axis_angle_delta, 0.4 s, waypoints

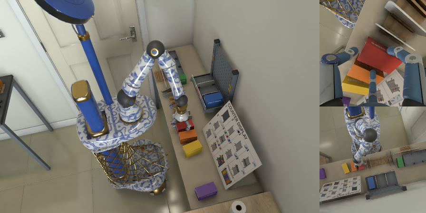R 356 -128 874, 0 -1 -100, 100 -5 0, 76, tips 0 -47 147, 40 23 147, -40 23 146. Base. Camera 56 -964 2217, 12 60 -79, 95 -29 -8

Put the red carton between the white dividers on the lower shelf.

position: 0.0 -0.4 -0.6; rotation: -0.02 -1.00 0.06 0.1; gripper: 8.4; thumb: 0.0 -0.5 0.0; index: 0.4 0.3 0.0; middle: -0.5 0.3 0.0
base: 0.0 0.0 0.0
